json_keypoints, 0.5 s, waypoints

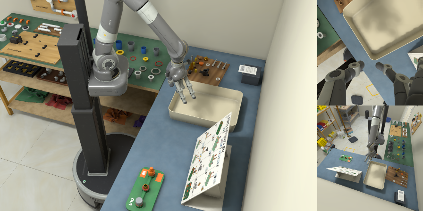R 431 -50 231, -2 10 -99, 59 -80 -9, 31, tips 0 -28 176, 30 125 156, 0 26 178, -30 123 158. Base. Camera 337 -1371 1413, 0 70 -71, 100 -1 0
{"arm": {"points": [433.3, -62.3, 350.2, 416.0, -29.7, 233.2, 446.2, -70.5, 228.5], "thumb": [0.0, -28.4, 176.1], "index": [30.3, 125.1, 156.4], "middle": [0.0, 25.9, 178.1], "ring": [-30.3, 123.2, 158.4]}, "base": [0.0, 0.0, 0.000]}

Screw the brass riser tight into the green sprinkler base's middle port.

{"arm": {"points": [472.2, 75.9, 350.0, 447.2, 95.4, 231.6, 496.6, 83.9, 230.1], "thumb": [0.0, -28.4, 176.3], "index": [30.3, 125.3, 156.2], "middle": [0.0, 26.2, 178.1], "ring": [-30.3, 124.8, 156.2]}, "base": [0.5, 0.0, 0.000]}
